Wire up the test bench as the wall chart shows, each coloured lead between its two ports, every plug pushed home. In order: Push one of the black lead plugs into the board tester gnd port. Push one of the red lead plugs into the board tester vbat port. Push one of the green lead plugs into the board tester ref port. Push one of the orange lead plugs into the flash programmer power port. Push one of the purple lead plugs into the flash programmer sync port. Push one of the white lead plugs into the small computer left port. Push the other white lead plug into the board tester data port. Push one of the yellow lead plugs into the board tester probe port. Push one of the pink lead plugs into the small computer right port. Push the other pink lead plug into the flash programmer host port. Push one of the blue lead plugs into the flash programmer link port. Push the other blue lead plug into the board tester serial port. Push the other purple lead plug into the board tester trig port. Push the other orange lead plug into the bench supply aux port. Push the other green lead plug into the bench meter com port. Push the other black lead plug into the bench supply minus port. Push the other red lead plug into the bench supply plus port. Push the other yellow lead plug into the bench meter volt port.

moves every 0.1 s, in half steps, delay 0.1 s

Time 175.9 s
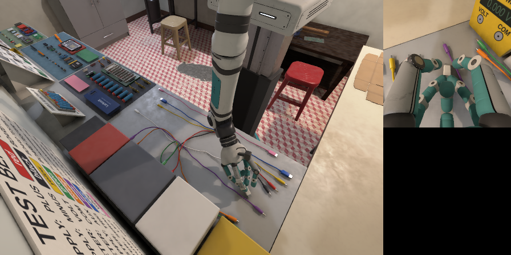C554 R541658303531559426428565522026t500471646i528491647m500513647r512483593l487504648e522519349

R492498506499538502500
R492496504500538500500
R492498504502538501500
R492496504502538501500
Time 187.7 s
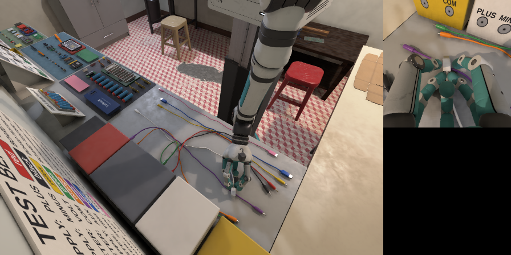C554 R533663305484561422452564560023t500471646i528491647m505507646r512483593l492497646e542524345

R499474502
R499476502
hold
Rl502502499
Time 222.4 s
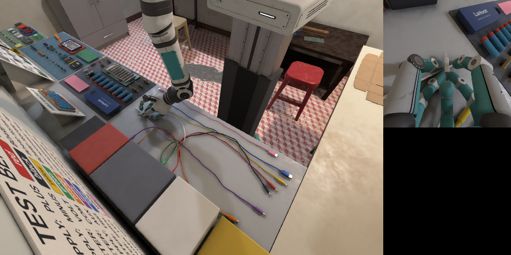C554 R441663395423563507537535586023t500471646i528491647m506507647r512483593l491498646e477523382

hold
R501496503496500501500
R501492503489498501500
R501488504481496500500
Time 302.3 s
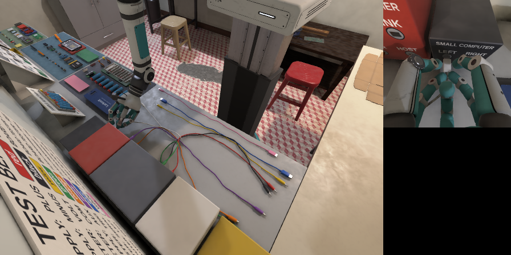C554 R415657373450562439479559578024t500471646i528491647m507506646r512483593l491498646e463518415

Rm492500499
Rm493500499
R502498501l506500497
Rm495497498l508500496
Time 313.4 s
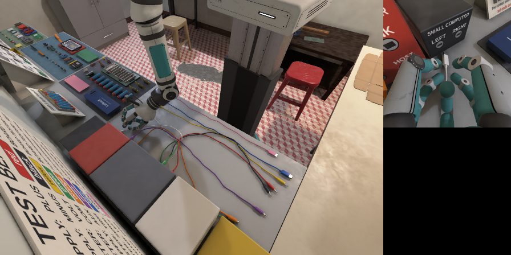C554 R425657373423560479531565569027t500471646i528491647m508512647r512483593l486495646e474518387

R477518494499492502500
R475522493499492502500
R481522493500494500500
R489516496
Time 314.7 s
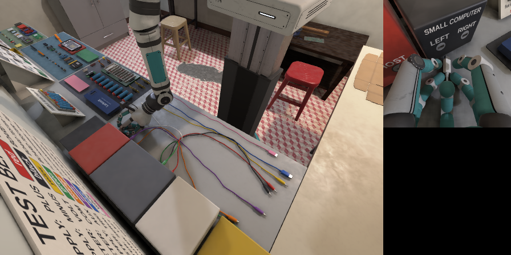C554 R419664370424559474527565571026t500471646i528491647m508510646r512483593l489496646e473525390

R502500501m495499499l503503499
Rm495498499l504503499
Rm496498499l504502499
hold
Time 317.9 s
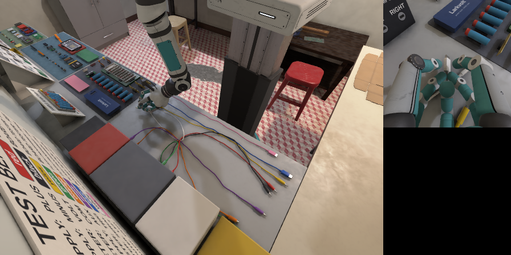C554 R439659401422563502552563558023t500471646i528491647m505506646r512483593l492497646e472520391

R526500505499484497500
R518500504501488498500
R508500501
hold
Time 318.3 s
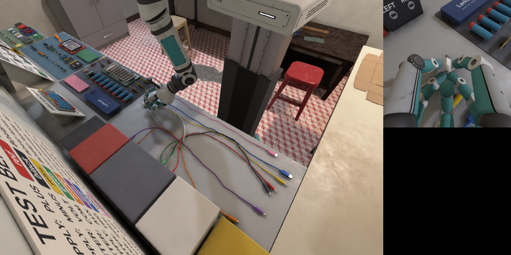C554 R445659402424564492546562564023t500471646i528491647m505506646r512483593l492497646e469520396

R502498501
hold
hold
R501502503499500497500
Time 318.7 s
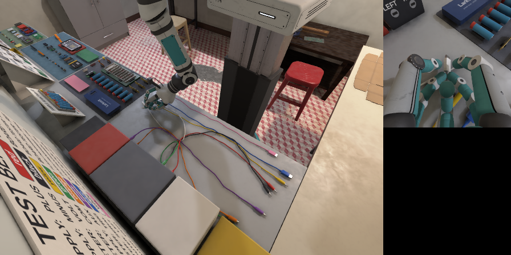C554 R445659402424564492545562564023t500471646i528491647m505506646r512483593l492497646e469521396

R499504502
R499506502499502496500
R500510500501504492500
R500508500501504492500
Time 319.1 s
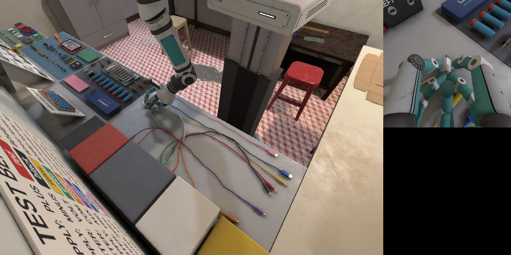C554 R445661402426567492548560564023t500471646i528491647m505506646r512483593l492497646e469521397

R500506500
hold
hold
hold
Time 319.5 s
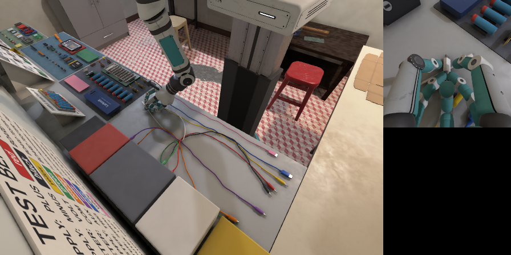C554 R445662402427569494550559563023t500471646i528491647m505506646r512483593l492497646e469520396

Rm502504500l499500500
hold
Rl499500500
Rm502503500
Rm503503500
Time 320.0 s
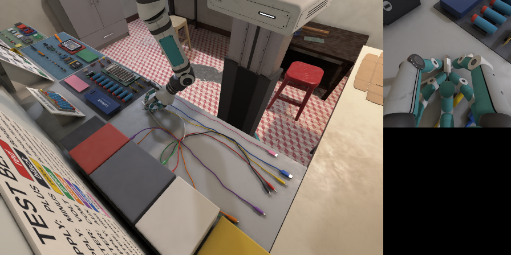C554 R445662402427569494550559563025t500471646i528491647m507509646r512483593l491497646e469520396

Rm503503500
Rm503503500
Rm502503500
hold
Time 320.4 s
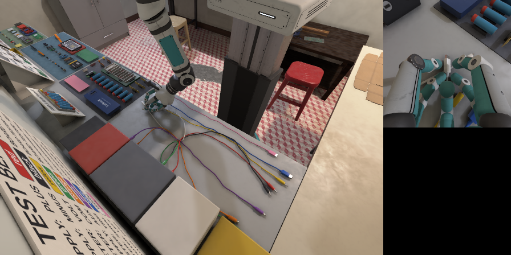C554 R445662402427569494550559563028t500471646i528491647m509512646r512483593l491497646e469520396

hold
R500500500499500502500
R501500496499500504500
R504500495500500506500
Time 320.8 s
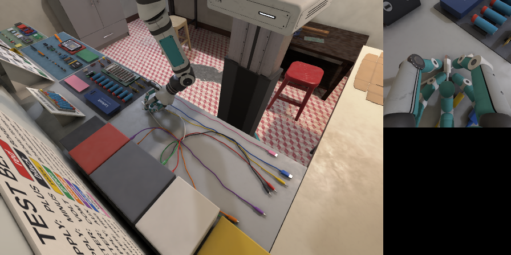C554 R445662402427568493550560563029t500471646i528491647m511514646r512483593l491497646e469520396

R505500493500502506500
R503502492
R502500494499500504500
R501500498
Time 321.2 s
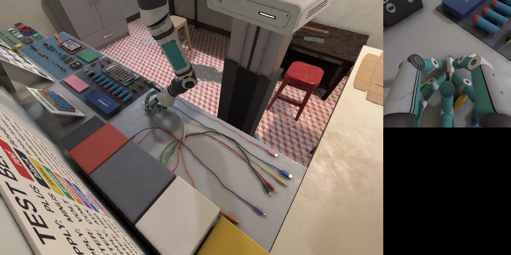C554 R445662400425565494548561563029t500471646i528491647m511514646r512483593l491497647e471523393

hold
R500500500
hold
R502498501
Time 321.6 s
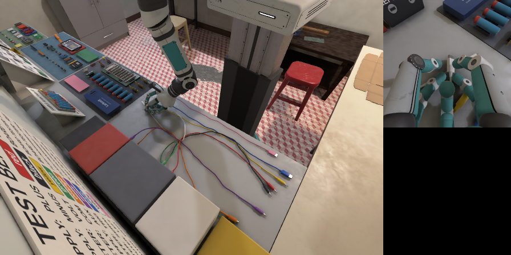C554 R445663400424565493547562563029t500471646i528491647m511514646r512483593l491497647e471523392

hold
hold
hold
R501500504494502500500
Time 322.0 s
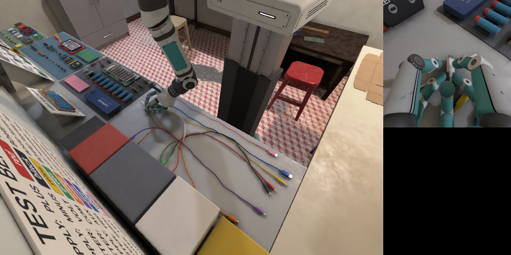C554 R446663400424565493547562563029t500471646i528491647m511514646r512483593l491497647e471523392

R500500506487502500500
R499500508485502501500
R499500508485502501500
hold
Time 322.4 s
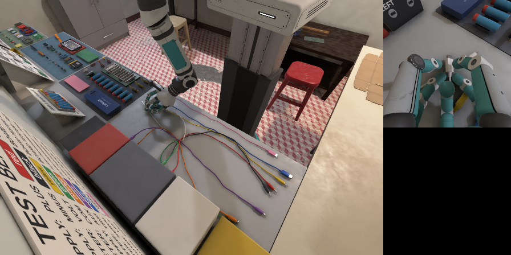C554 R445663400424564489548567556029t500471646i528491647m511514646r512483593l491497647e469524396

R499498502496500499500
hold
hold
hold
Rm497497500
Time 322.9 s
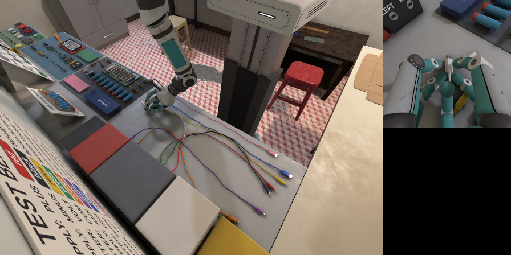C554 R445663401424564487549568554029t500471646i528491647m511514646r512483593l491497647e468525398

hold
Rm497497500
Rm498497499
Rm499498500
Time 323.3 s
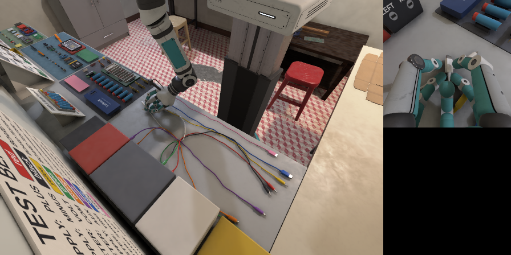C554 R445663401424564487549568554027t500471646i528491647m508512646r512483593l491497647e468525398

hold
hold
hold
hold
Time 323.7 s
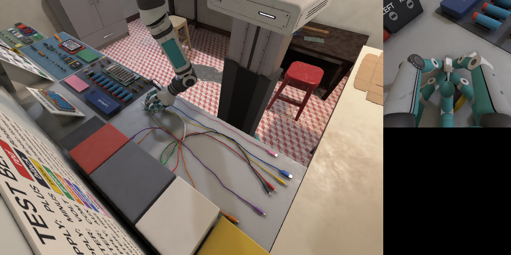C554 R445663401424564487549568554026t500471646i528491647m507510646r512483593l491497647e468525398

R502500501
hold
R502500501
hold
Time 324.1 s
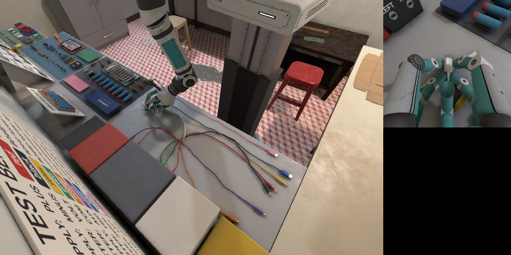C554 R445663401424564487549568554026t500471646i528491647m507510646r512483593l491497647e468525398

R502500501
hold
R499500502m499499500
hold
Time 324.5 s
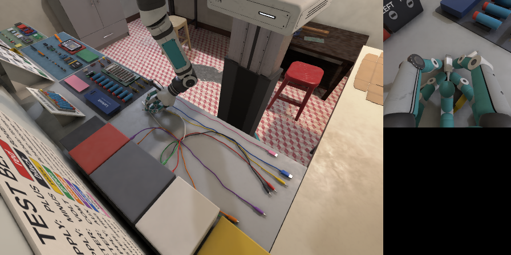C554 R445663400424564487549568554026t500471646i528491647m508510646r512483593l491497647e469525398

Rm498499500
Rm499500500
hold
Rm500501500
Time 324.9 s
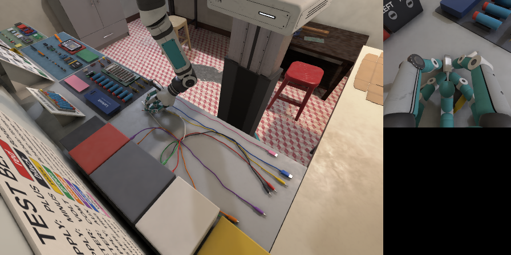C554 R445663401424564487549568554025t500471646i528491647m507509647r512483593l491497647e468525398

Rm502503500l502501500
hold
Rm502503500
Rm502503501
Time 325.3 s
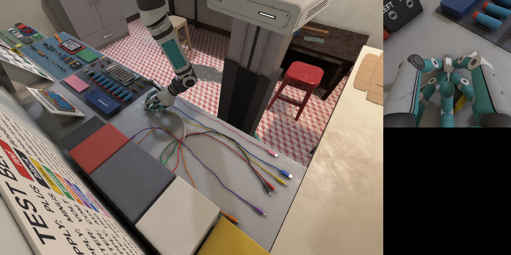C554 R445663401424564487549568554027t500471646i528491647m508511646r512483593l492497647e468525398

hold
Rm500502501
Rm499501501
Rm497499500
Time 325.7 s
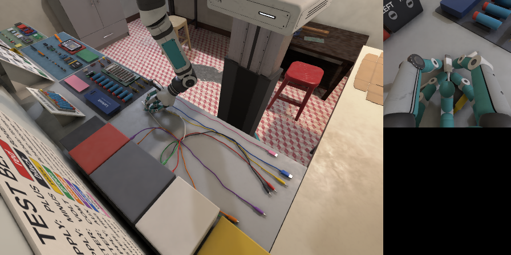C554 R445663400424564487549568554027t500471646i528491647m509512646r512483593l493497647e468525398

Rm496498499
Rm496498499
hold
Rm499499500
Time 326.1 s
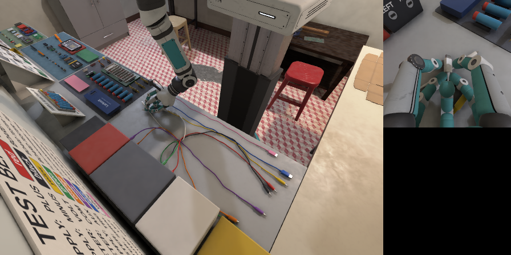C554 R445663401424564487549568554025t500471646i528491647m506510646r512483593l493497647e468525398

Rm500500501
Rm502501500
Rm503502500
Rm504502500
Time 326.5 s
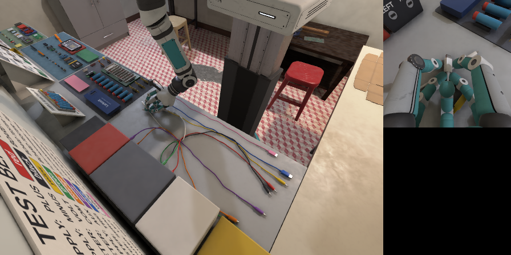C554 R445663401424564487549568554026t500471646i528491647m507510647r512483593l492497647e468525398

R503498499m501501500
R501498498502500501500
R501498498
R501500498502500501500
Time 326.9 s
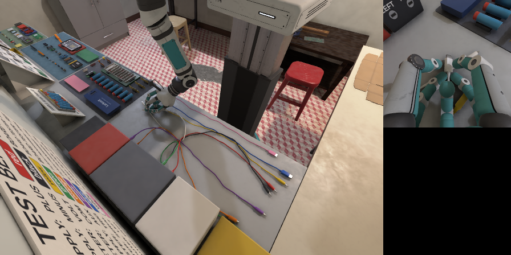C554 R445663400424564488548568555027t500471646i528491647m509511647r512483593l493497647e469525397

hold
hold
Rm499500500
Rm497499500l503501497
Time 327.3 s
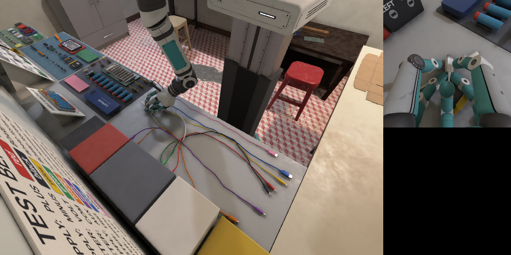C554 R445663400424564488548568555027t500471646i528491647m509511646r512483593l493497647e469525396

Rm496498499
Rm496498500
Rm496498499l502501499
Rm497497499
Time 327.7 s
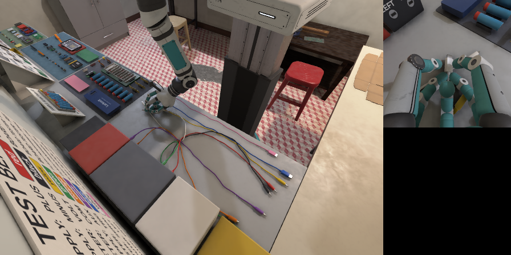C554 R445663400424564488548568555025t500471646i528491647m507509647r512483593l494498645e469525396

Rm497497499
hold
Rm498497499
Rm499498499
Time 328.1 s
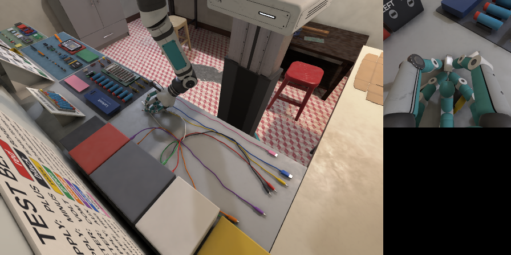C554 R445663400424564488548568555024t500471646i528491647m506508647r512483593l493497646e469525396

hold
hold
hold
R500494500
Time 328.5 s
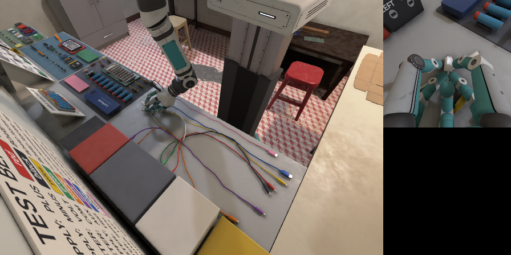C554 R445663400424564488548568555024t500471646i528491647m506508647r512483593l493497646e469525396

R500490500
R501486503
R501484503
R501486503
